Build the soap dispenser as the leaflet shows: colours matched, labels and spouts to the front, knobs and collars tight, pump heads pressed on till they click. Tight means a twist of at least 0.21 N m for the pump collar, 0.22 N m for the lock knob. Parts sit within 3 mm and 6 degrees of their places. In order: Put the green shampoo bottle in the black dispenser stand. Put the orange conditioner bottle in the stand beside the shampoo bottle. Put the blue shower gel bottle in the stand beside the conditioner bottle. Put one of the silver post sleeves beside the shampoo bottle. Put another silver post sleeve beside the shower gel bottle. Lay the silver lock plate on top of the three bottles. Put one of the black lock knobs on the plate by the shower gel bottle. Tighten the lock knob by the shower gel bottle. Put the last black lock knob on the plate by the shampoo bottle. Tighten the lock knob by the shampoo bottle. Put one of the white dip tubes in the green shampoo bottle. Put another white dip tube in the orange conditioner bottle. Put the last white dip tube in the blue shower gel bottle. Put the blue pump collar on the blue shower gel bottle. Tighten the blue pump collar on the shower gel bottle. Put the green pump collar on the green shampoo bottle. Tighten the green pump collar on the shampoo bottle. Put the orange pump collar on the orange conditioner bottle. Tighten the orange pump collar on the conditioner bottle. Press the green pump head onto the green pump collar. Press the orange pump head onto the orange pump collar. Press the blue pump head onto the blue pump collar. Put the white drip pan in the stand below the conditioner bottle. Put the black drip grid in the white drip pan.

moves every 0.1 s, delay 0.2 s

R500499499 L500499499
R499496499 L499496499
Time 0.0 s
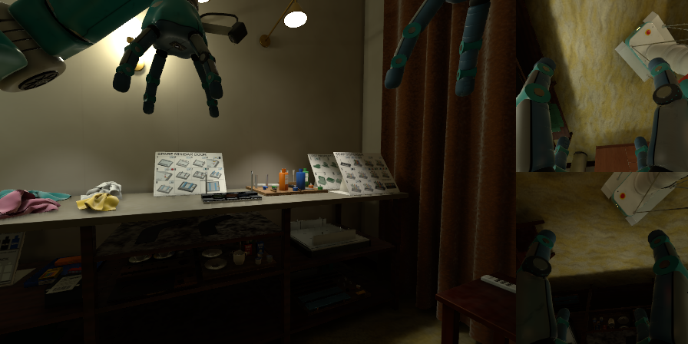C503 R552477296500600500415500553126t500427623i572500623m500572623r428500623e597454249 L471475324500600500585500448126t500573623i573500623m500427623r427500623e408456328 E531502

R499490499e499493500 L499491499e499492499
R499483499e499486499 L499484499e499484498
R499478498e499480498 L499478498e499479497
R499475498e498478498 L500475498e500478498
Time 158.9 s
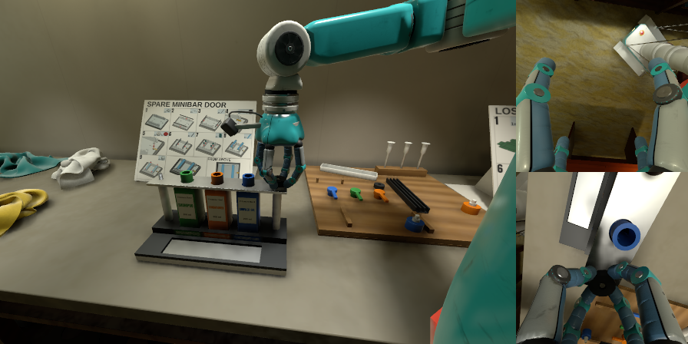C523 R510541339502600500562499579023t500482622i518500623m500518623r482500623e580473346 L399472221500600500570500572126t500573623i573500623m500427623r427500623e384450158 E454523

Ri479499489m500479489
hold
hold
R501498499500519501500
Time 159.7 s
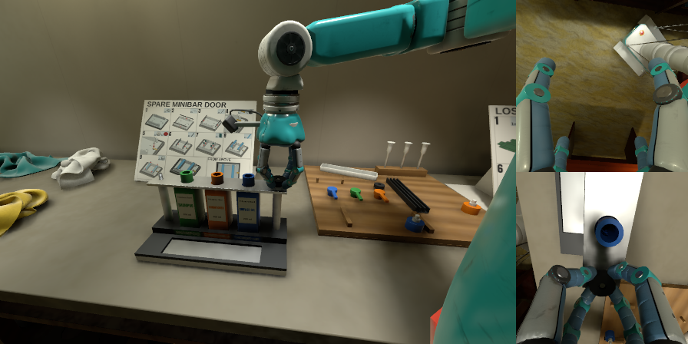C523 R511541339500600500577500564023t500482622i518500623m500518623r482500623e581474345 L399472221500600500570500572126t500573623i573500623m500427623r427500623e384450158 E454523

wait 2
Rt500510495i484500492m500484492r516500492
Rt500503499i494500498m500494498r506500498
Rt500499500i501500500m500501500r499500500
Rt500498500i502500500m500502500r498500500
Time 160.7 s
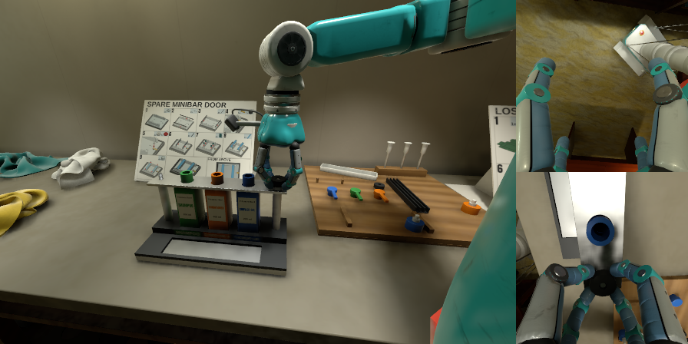C523 R511541339500600500582500557030t500479623i522500624m500522624r479500623e581474345 L399472221500600500570500572126t500573623i573500623m500427623r427500623e384450158 E454523

Rm500505499r496500500
Rt500499500i501500500m500501500
hold
hold
R501497500
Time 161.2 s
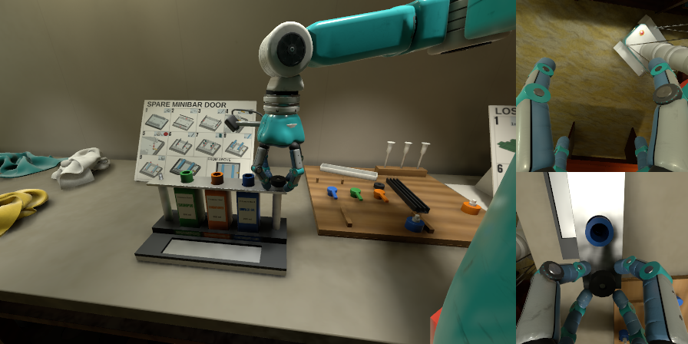C523 R511542339500600500582500557041t500473623i527500623m500527623r474500623e581474345 L399472221500600500570500572126t500573623i573500623m500427623r427500623e384450158 E454523

R501494500
R500491499
R500486499
R500482500
R501487500
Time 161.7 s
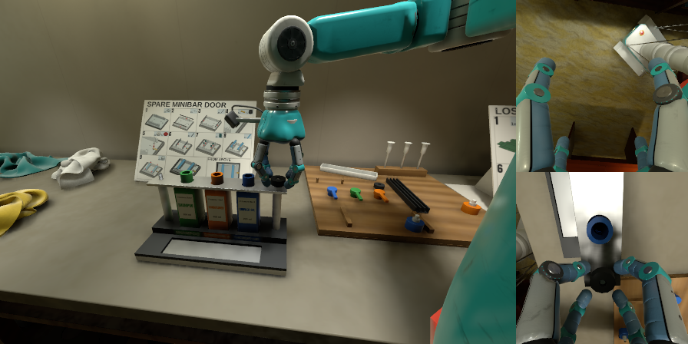C523 R511539339500600500582500557041t500473623i527500623m500527623r473500623e581473345 L399472221500600500570500572126t500573623i573500623m500427623r427500623e384450158 E454523

hold
R501498499
hold
R502497501500499500500t500497500i503500500m500503500r497500500
R510493506500494500500
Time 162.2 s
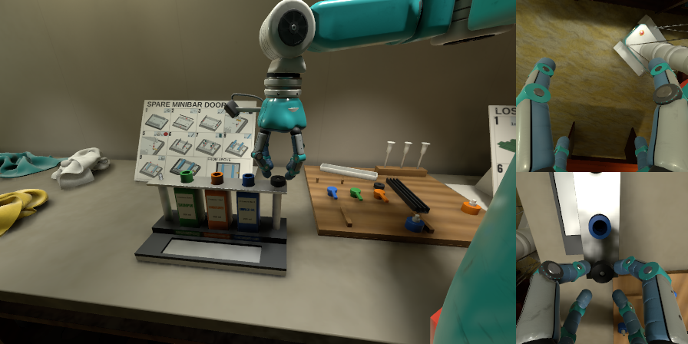C523 R511536339500600500582500557041t500473623i527500623m500527623r473500623e582471345 L399472221500600500570500572126t500573623i573500623m500427623r427500623e384450158 E454523

R521489512500488500500i502500500m500502500
R535493520500481500500
R546500527500476500500
R550505531500475500500
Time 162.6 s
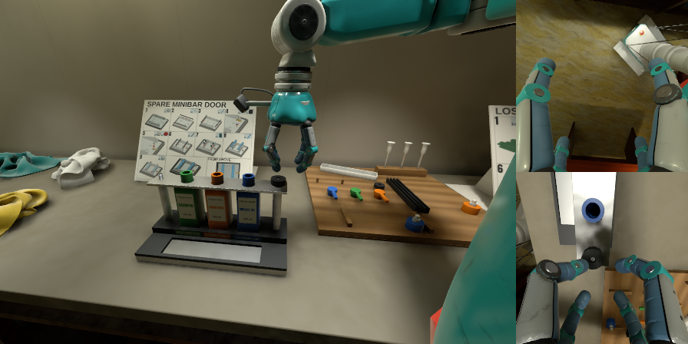C523 R517533343500600500574500567046t500470623i530500623m500529623r471500623e586468343 L399472221500600500570500572126t500573623i573500623m500427623r427500623e384450158 E454523

R551507531500474500500
R551509530500474500500
R551511530500473500500
R550512531500473500500
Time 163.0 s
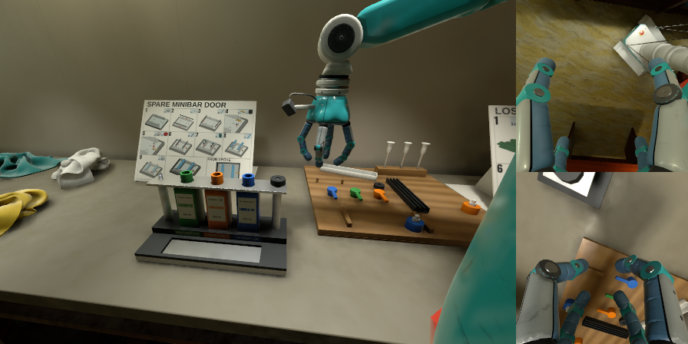C523 R539536356500600500544500590046t500470623i530500623m500529623r470500623e601458333 L399472221500600500570500572126t500573623i573500623m500427623r427500623e384450158 E454523

R550512531500474500500
R550513530500474500500
R550514530501473500500
R550515530501473500500
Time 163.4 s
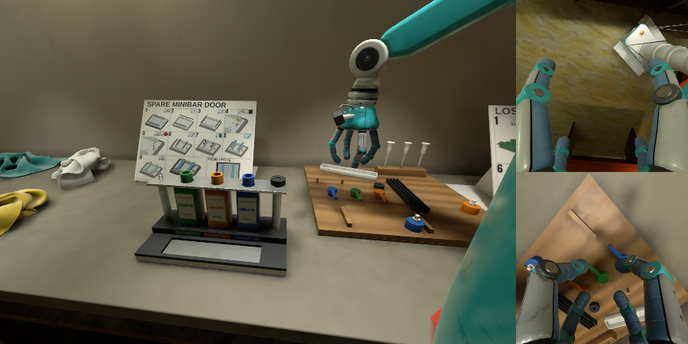C523 R561542370500600499507501600046t500470623i530500623m500529623r470500623e606452327 L399472221500600500570500572126t500573623i573500623m500427623r427500623e384450158 E454523

R549516529500473500500
R547519528500474500500
R543521526501475500500
R532520519501480500500
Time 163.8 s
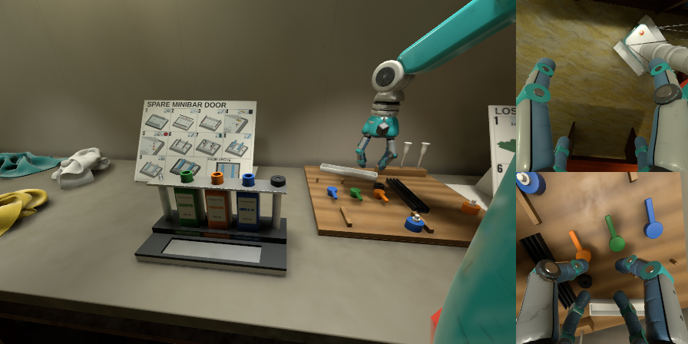C523 R580548382500600499472501596046t500470623i530500623m500529623r470500623e606455328 L399472221500600500570500572126t500573623i573500623m500427623r427500623e384450158 E454523

R520518511500485499500
R509510505500492499500 L500499499
R503502502
hold
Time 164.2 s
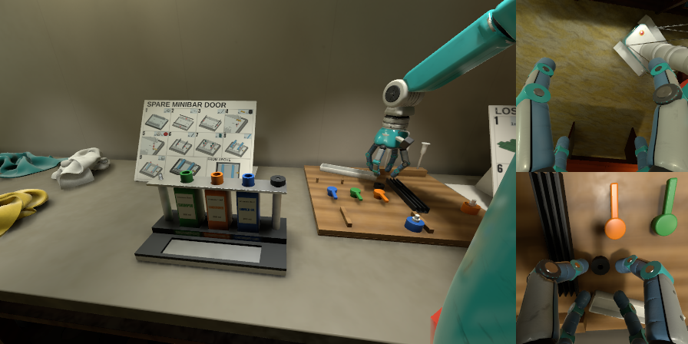C523 R594558390500600499445501583046t500470623i530500623m500529623r470500623e605464331 L399472221500600500570500572126t500573623i573500623m500427623r427500623e384450158 E454523

R500498499
R500500499
R500507500e496502503
R500515500
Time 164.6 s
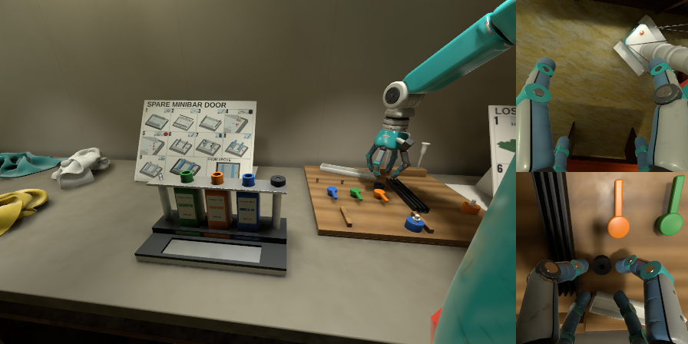C523 R595559391500600500443500582046t500470623i530500623m500529623r470500623e605465332 L399472221500600500570500572126t500573623i573500623m500427623r427500623e384450158 E454523

R499518501
R501518500
R500514500
R500510499
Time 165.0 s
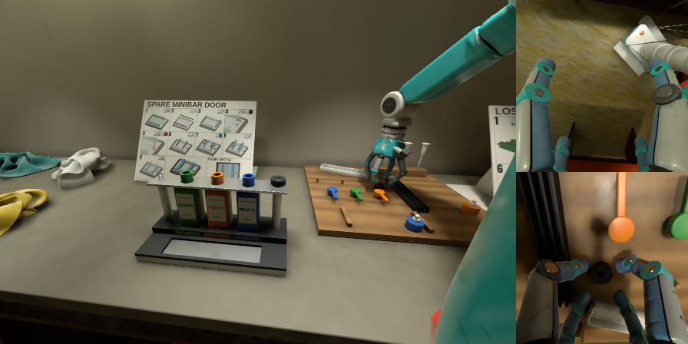C523 R595566391500600499443501582046t500470623i530500623m500529623r470500623e603468333 L399472221500600500570500572126t500573623i573500623m500427623r427500623e384450158 E454523

R500505499
hold
hold
hold
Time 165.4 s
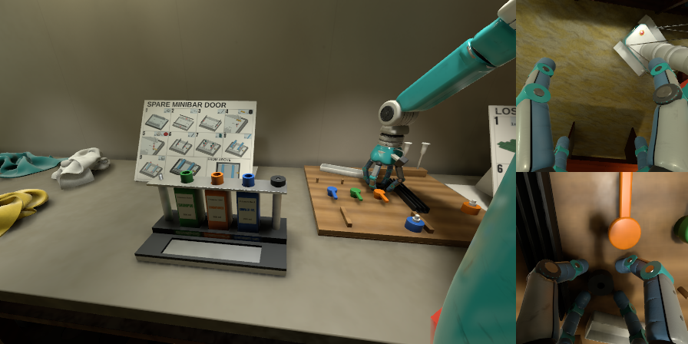C523 R595570391500600500443501582046t500470623i530500623m500529623r470500623e602472334 L399472221500600500570500572126t500573623i573500623m500427623r427500623e384450158 E454523

Rt500504500i495500500m500495500r505500500
hold
Rt500504500i495500500m500495500r505500500
Rt500504500i495500500m500495500r506500500
Rt500504500i495500500m500495500r505500500
Rt500504500i495500500m500495500r506500500
Rt500504500i495500500m500495500r506500500
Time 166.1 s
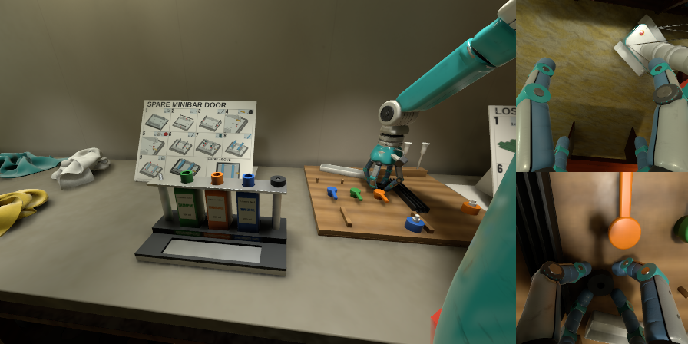C523 R595570391500600500443501582037t500474623i525500623m500525623r475500623e602472334 L399472221500600500570500572126t500573623i573500623m500427623r427500623e384450158 E454523

Rt500504501i495500500m500495500r506500500
Rt500501500i500500499m500497500r501500499
Rt500504498i491500496m500492496r509500496
Rt500509495i484500492m500485492r516500491
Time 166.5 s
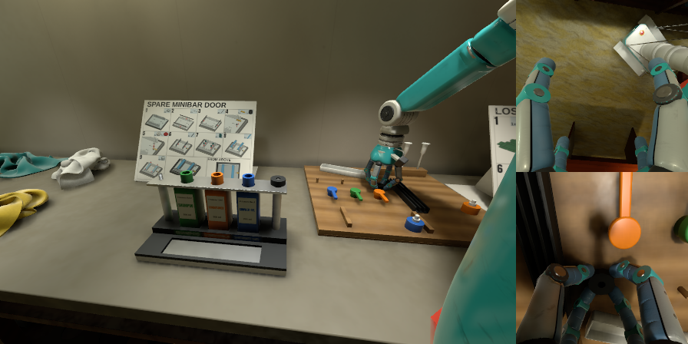C523 R595570391500600500443501582027t500479623i520500624m500520624r480500624e602472334 L399472221500600500570500572126t500573623i573500623m500427623r427500623e384450158 E454523

Rt500513493i479500489m500480489r522500488
Ri480500490m500482490r520500489
hold
hold
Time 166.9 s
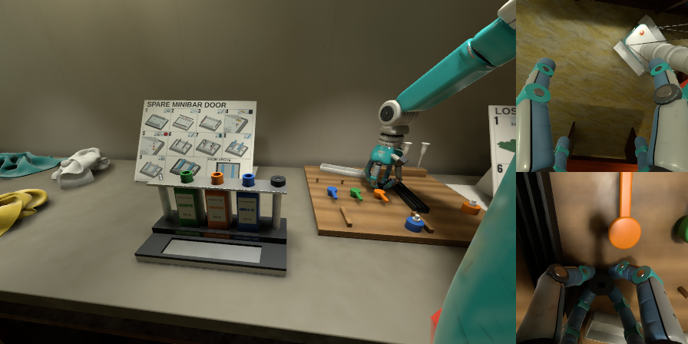C523 R595570391500600500443501582024t500481622i519500623m500518623r482500623e602472334 L399472221500600500570500572126t500573623i573500623m500427623r427500623e384450158 E454523

hold
hold
R501499500
hold
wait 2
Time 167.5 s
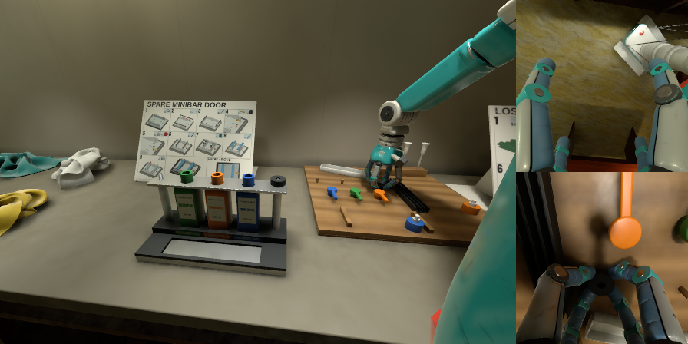C523 R595570391500600500443501582023t500481622i519500623m500517622r482500623e602472334 L399472221500600500570500572126t500573623i573500623m500427623r427500623e384450158 E454523

R495485498500493500500
R488472496500484500500
R475467491501475500500
R461468487500469500500
R454472484500466500500
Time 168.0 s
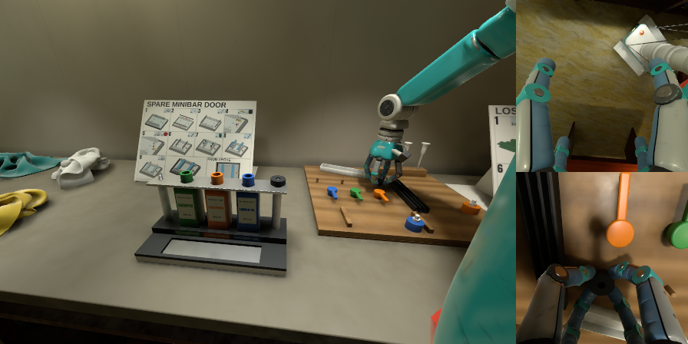C523 R593566390500600500437501578023t500481622i519500623m500517622r482500623e603468333 L399472221500600500570500572126t500573623i573500623m500427623r427500623e384450158 E454523

R450476483500465500500
R449479483500465500500
R449481483500465500500
R448483482499465500500
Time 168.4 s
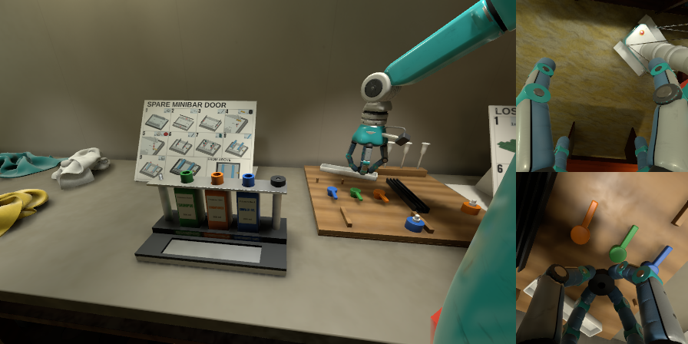C523 R573553384500600500406500534023t500481622i519500623m500517622r482500623e604460331 L399472221500600500570500572126t500573623i573500623m500427623r427500623e384450158 E454523

R448484482499466500500
R448485482500466501500
R448485482500465501500
R447486482500465500500e476511516
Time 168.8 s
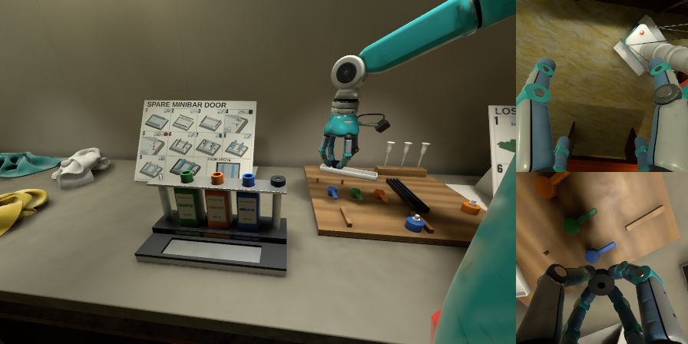C523 R550546376501600500402501482023t500481622i519500623m500517622r482500623e600462334 L399472221500600500570500572126t500573623i573500623m500427623r427500623e384450158 E454523

R447486482500466500500
R447486482500466500500
R448486481500465500500
R448486482500465500500
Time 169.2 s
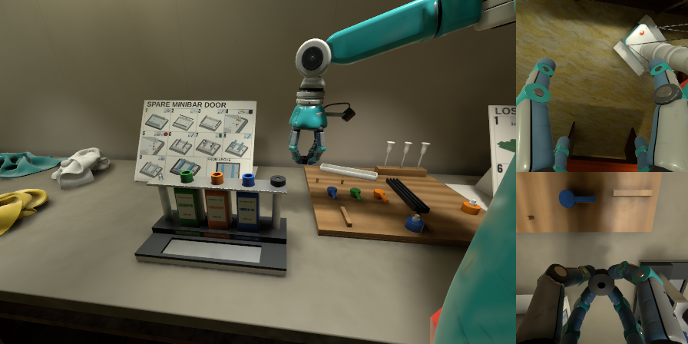C523 R527540369500600500425500434023t500481622i519500623m500517622r482500623e590466341 L399472221500600500570500572126t500573623i573500623m500427623r427500623e384450158 E454523

R447487482500465500500
R447487482500465501500
R447487481500466501500
R448488481500466500500e449502505
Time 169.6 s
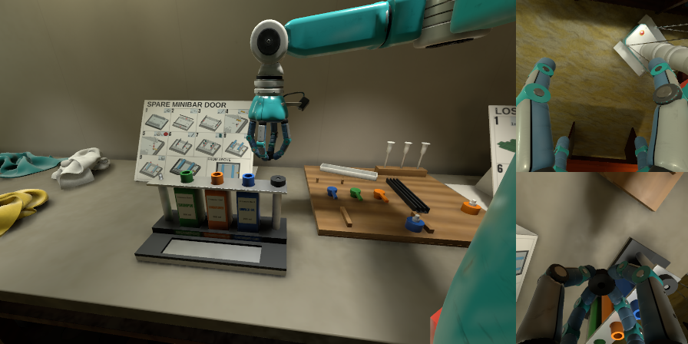C523 R503535361500600500469500405023t500481622i519500623m500517622r482500623e574472347 L399472221500600500570500572126t500573623i573500623m500427623r427500623e384450158 E454523

R447490481500465500500
R447491482500465500500
R447493482500465501500
R448498481500466501500
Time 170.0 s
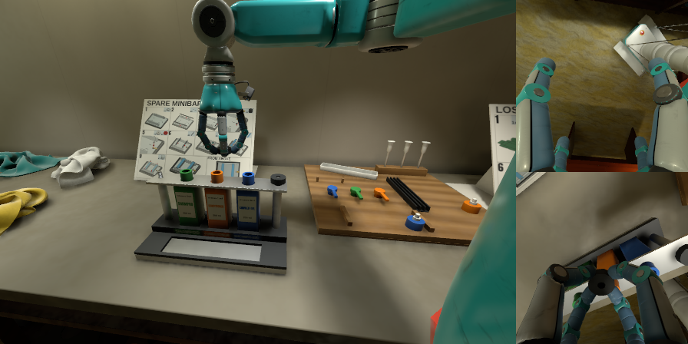C523 R480530353500600500521499402023t500481622i519500623m500517622r482500623e552474350 L399471221500600500570500572126t500573623i573500623m500427623r427500623e384450158 E454523

R450503482501467501500
R463511487501472500500t500512494i481499490r519499490
R479515492500480500500
R492510496500489501500
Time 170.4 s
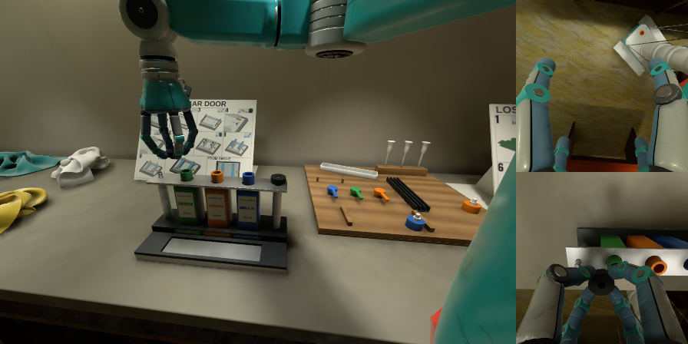C523 R457530345500600500567500426023t500481622i519500623m500517622r482500623e529476345 L399471221500600500570500572126t500573623i573500623m500427623r427500623e384450158 E454523

hold
hold
hold
R500499500
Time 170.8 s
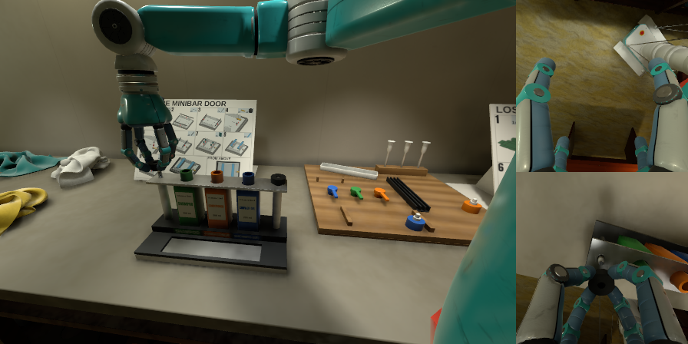C523 R451534343500600500580500440023t500481622i519500623m500517622r482500623e523479343 L399471221500600500570500572126t500573623i573500623m500427623r427500623e384450158 E454523

R500499502
R500499504
R500498505
R499498505
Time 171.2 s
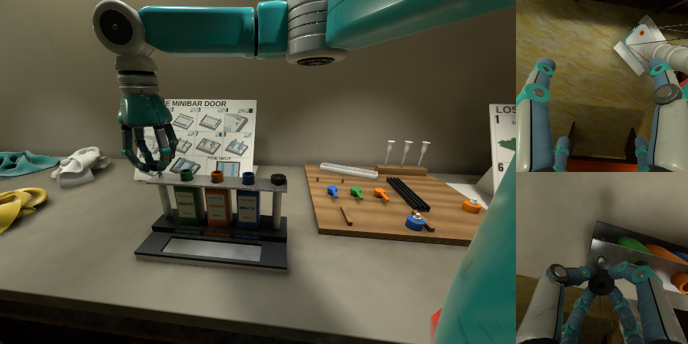C523 R451535344500600500580500440023t500481622i519500623m500517622r482500623e523479343 L399471221500600500570500572126t500573623i573500623m500427623r427500623e384450158 E454523

R499499505
R500500504
R500501502
R500503500i481499490r519499491
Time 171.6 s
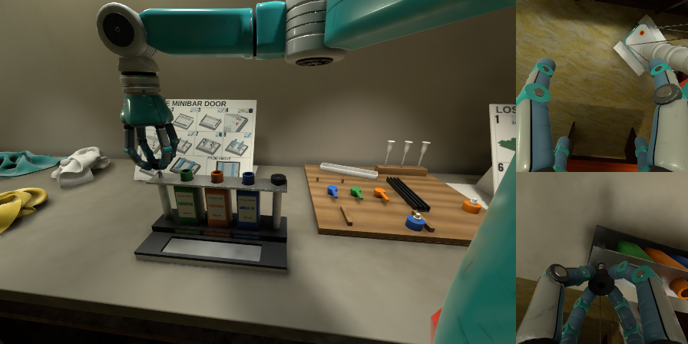C523 R450535346500600500580500440023t500481622i519500623m500517622r482500623e522479342 L399471221500600500570500572126t500573623i573500623m500427623r427500623e384450158 E454523

R501504499
R501504499
R501503500
R501503500
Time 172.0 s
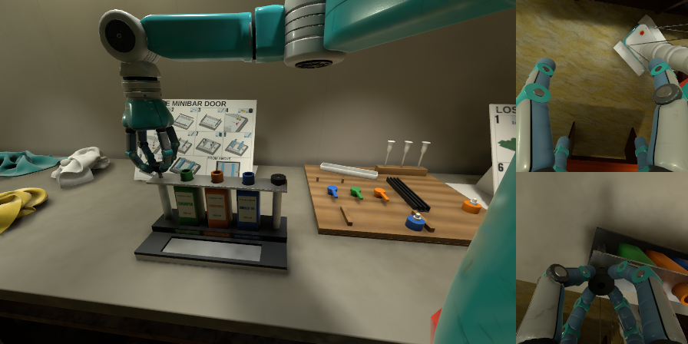C523 R450537347500600500580500440023t500481622i519500622m500517622r482500623e522480342 L399471221500600500570500572126t500573623i573500623m500427623r427500623e384450158 E454523

R501503499i481499490r519499490
R500504499
Ri481499490r519499490
R501498500i481499490r519499490
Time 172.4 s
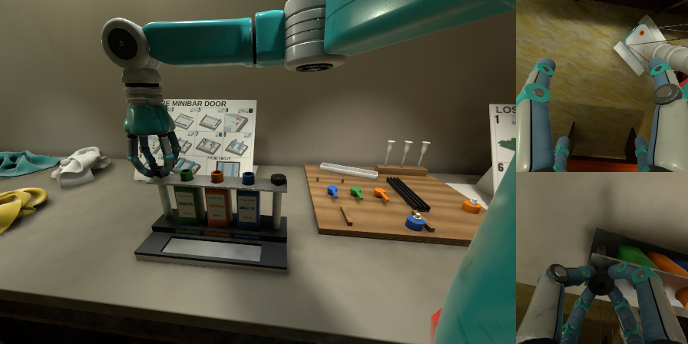C523 R450539347500600500580500440023t500481622i519500622m500517622r482500623e522481342 L399471221500600500570500572126t500573623i573500623m500427623r427500623e384450158 E454523

Ri481499490r519499490 L500499500
Ri481499490r519499490
Ri481499490r519499490
Ri481499490r519499490
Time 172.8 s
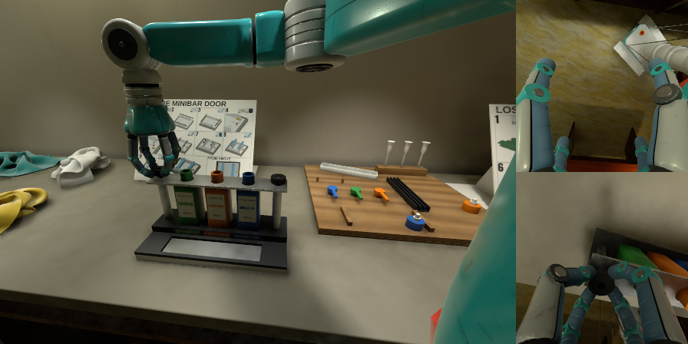C523 R450539347500600500580500440023t500481622i518500622m500517622r482500623e522481342 L399471221500600500570500572126t500573623i573500623m500427623r427500623e384450158 E454523

Ri481499490r519499490
R500499499500504500500i481499490r519499490
R500499499500525500500i481499490r519499490
R501499499500547500500i481499490r519499490
R501499500500556500500i481499490r519499490
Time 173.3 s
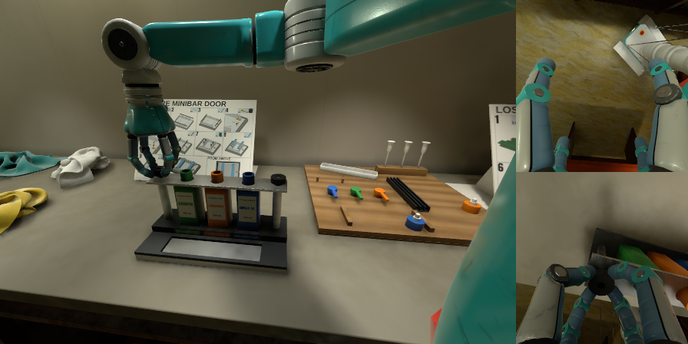C523 R450539347500600500579500438023t500481622i519500622m500518622r482500623e522481342 L399471221500600500570500572126t500573623i573500623m500427623r427500623e384450158 E454523

R501499500500558500500i481499490r519499490
R501499500500559500500i481499490r519499490e500500500
R501499500500559500500i481499491r519499490
R501499500500559500500i481499491r519499490
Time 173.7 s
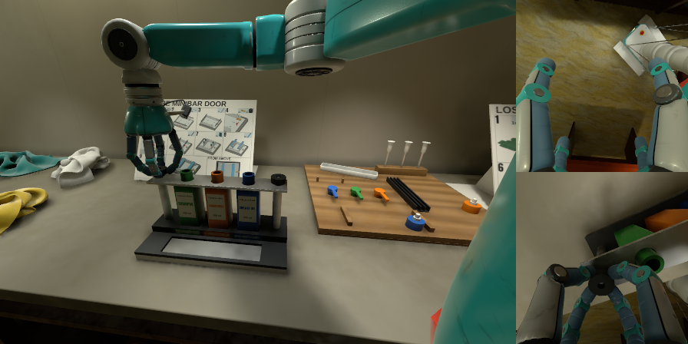C523 R450539347500600500513500401023t500481622i518500622m500517622r482500623e522483342 L399471221500600500570500572126t500573623i573500623m500427623r427500623e384450158 E454523

R501499500500559500500i481499491r519499490
R501499500499559500500i481499490r519499490
R502499499499559500500i481499490r519499490
R502499499500559499500i481499490r519499490e500502499
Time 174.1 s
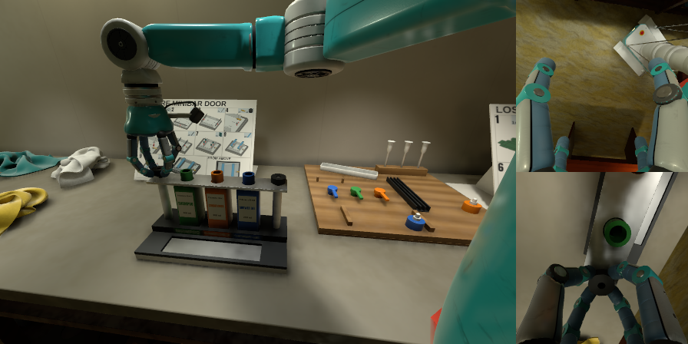C523 R450539347500600500440500420023t500481622i518500622m500518622r482500623e522483342 L399471221500600500570500572126t500573623i573500623m500427623r427500623e384450158 E454523

R502499499500559499500i481499491r519499490
R502499499500559500500i481499491r519499490
R502499499500559500500i481499491r519499490e501503500
R502499499500559500500i481499490r519499490
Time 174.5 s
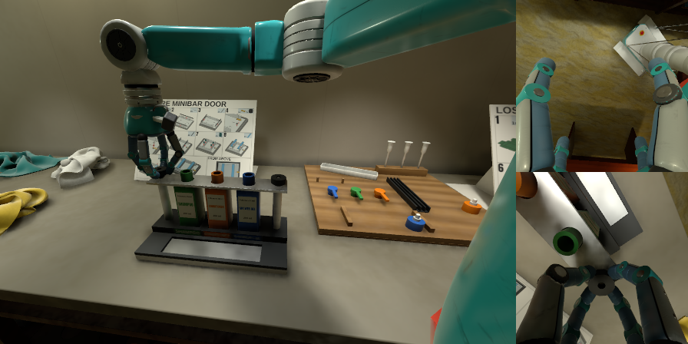C523 R450540347500600500400500507023t500481622i518500622m500518622r482500623e522485341 L399471221500600500570500572126t500573623i573500623m500427623r427500623e384450158 E454523

R502499499500559500500i481499490r519499490
R502499498500559500500i481499490r519499490
R501499498500558500500i481499490r519499490e500504499
R501499498500558500500i481499490r519499490
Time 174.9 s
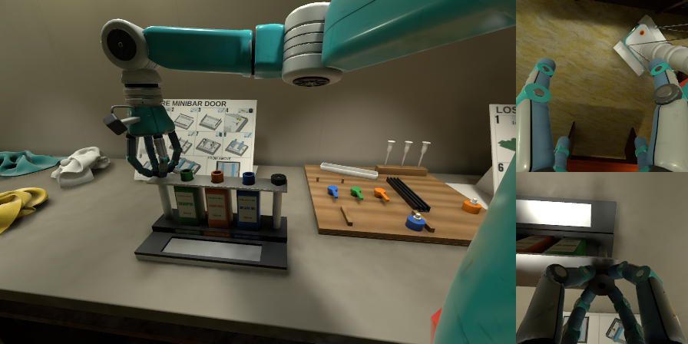C523 R450539347500600500434500575023t500481622i519500623m500518622r482500623e522487341 L399471221500600500570500572126t500573623i573500623m500427623r427500623e384450158 E454523

R501499498500559500500i481499490r519499490
R501499498500559500500i481499490r519499490e501504499
R501499498500559500500i481499490r519499490
R501499499500559500500i481499490r519499490
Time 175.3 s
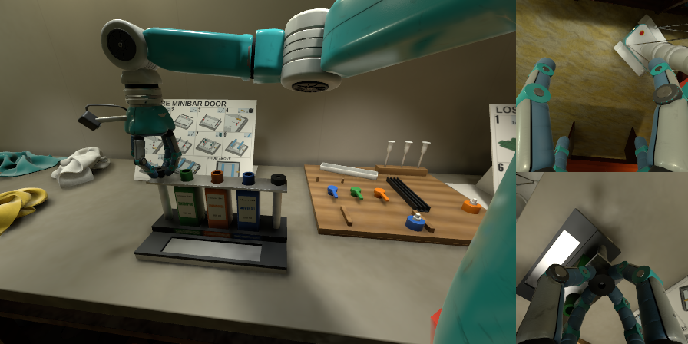C523 R450539347500600500527500596023t500481622i519500623m500518622r482500623e522489341 L399471221500600500570500572126t500573623i573500623m500427623r427500623e384450158 E454523

R501499499500555500500i481499490r519499490
R501499499500534500500i481499490r519499490
R501499499500512500500i481499490r519499490
Ri481499490r519499490
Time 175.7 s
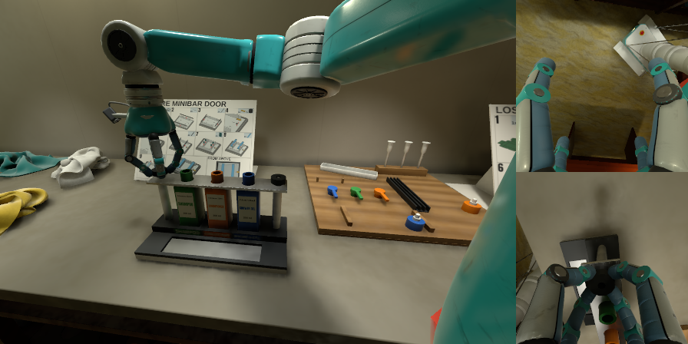C523 R450539347500600500591500542023t500481622i519500623m500518622r482500623e522491340 L399471221500600500570500572126t500573623i573500623m500427623r427500623e384450158 E454523

Ri481499490r519499490
Rt500509496i485499493m500487494r515499493
R501499499500499500500t500503499i495500498m500495498r505500498
R500499499500497500500t500499500i501500500m500501500r499500500
R500499499500496500500t500498500i502500500m500502500r498500500
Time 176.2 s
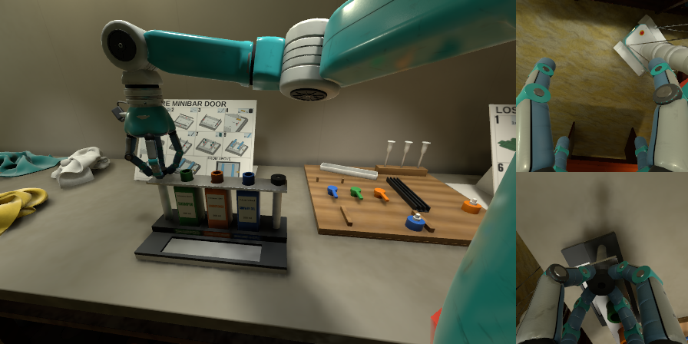C523 R450540347500600500595500532023t500481622i519500623m500518622r482500623e522491340 L399471221500600500570500572126t500573623i573500623m500427623r427500623e384450158 E454523

R501499499500491500500t500497500i503500500m500503500r497500500
R501499499500473501500e502494503
R500498499500453501500t500499500
R500497500500444500500i502500500m500503500r497500500
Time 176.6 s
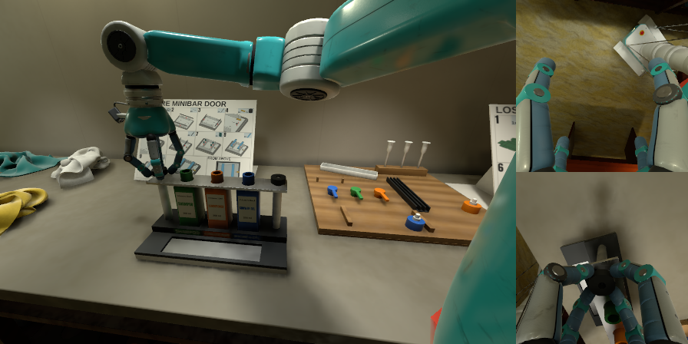C523 R450540347501600500590500543029t500478622i522500623m500520623r479500623e522491340 L399471221500600500570500572126t500573623i573500623m500427623r427500623e384450158 E454523

R500497500500443500500t500499500r497500500
R500497500500443500500
R501498499500443500500i501500500m500502500
R501498499500443501500
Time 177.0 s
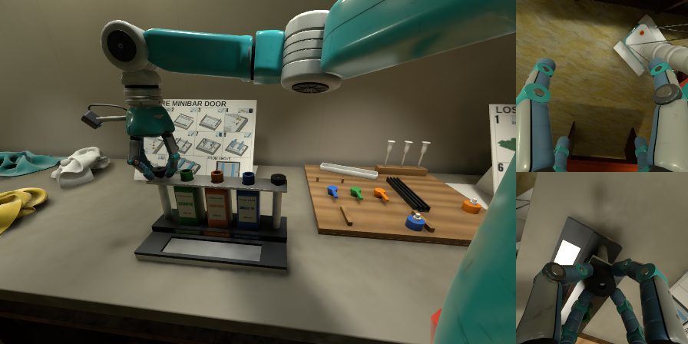C523 R450540347500600500529500596033t500477622i524500623m500523623r477500623e522489341 L399471221500600500570500572126t500573623i573500623m500427623r427500623e384450158 E454523

R500498499500443501500t500499501e501494502
R500498500500443500500
R501498500500443500500
R501498499500443500500
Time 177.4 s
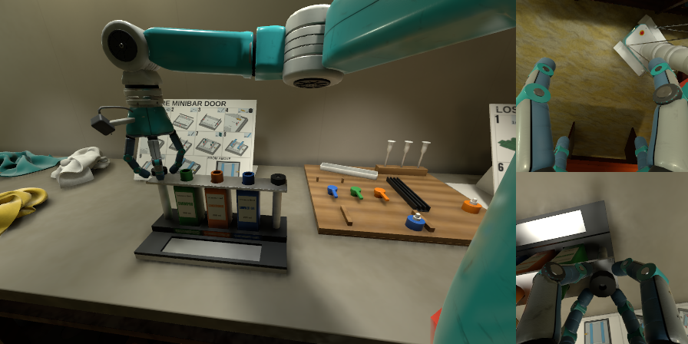C523 R450540347500600500456500590035t500476623i524500623m500524623r476500623e522487341 L399471221500600500570500572126t500573623i573500623m500427623r427500623e384450158 E454523

R501498499500443500500
R500498499500443500500
R500498500500443500500e500495500
R501498500500443500500
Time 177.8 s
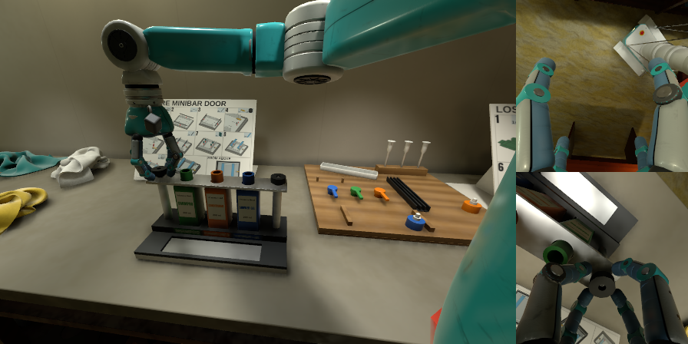C523 R450540347500600500401500514036t500475623i524500623m500525623r476500623e522485341 L399471221500600500570500572126t500573623i573500623m500427623r427500623e384450158 E454523

R501498500500443500500
R501498499500443500500
R500498499500442501500e501496501
R500498499500442501500
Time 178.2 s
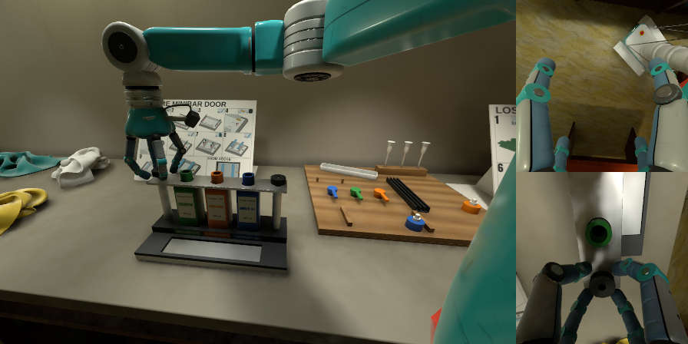C523 R450540347501600500425500434036t500475623i524500623m500525623r476500623e522484342 L399471221500600500570500572126t500573623i573500623m500427623r427500623e384450158 E454523

R501498499500443500500
R501498499500443500500
R501498499500443500500
R500498500501443501500e500495501
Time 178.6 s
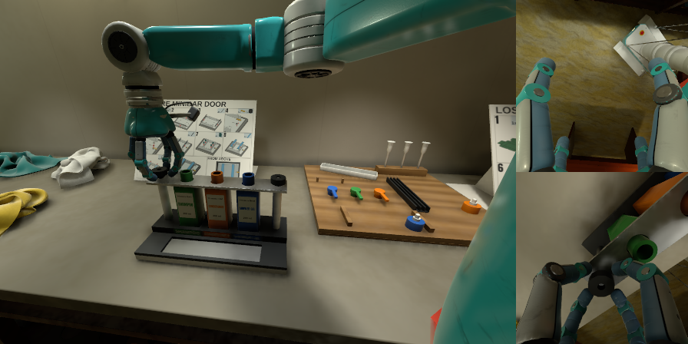C523 R450540347500600499501499400036t500475623i524500623m500525623r476500623e522483342 L399471221500600500570500572126t500573623i573500623m500427623r427500623e384450158 E454523

R500498500500443501500
R501497499500443500500
R501498499500447500500
R501498500500467500500
